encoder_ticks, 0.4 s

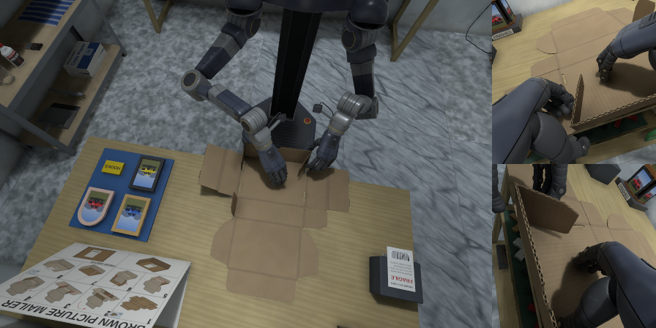R joints 25 71 -76 84 64 -64 8, 552 -5 817, 2 1 -100, 68 73 2, 88, tips 15 -4 124, 21 99 126, 4 98 125, -12 99 122, -28 99 105. L joints 40 38 -53 114 32 -90 44, 493 116 844, 4 -37 -93, -100 -7 -1, 44, tips 16 -21 124, 20 -79 125, 4 -81 125, -12 -83 122, -28 -84 109. Torso joints 440. Base. Camera 898 -29 1668, -38 -9 -92, -19 98 -2
2338,2852,1185,3006,2774,1325,2134,88,15,-4,124,21,99,126,4,98,125,-12,99,122,-28,99,105,2501,2486,1450,3348,2409,1026,2551,44,16,-21,124,20,-79,125,4,-81,125,-12,-83,122,-28,-84,109,440,0,0,2048

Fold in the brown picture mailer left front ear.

2333,2848,1179,2995,2777,1322,2129,91,15,-5,125,22,99,125,4,103,126,-12,99,122,-28,99,105,2485,2483,1444,3342,2391,1044,2554,43,15,-19,124,21,-76,126,4,-75,125,-12,-76,122,-28,-78,109,440,0,0,2048
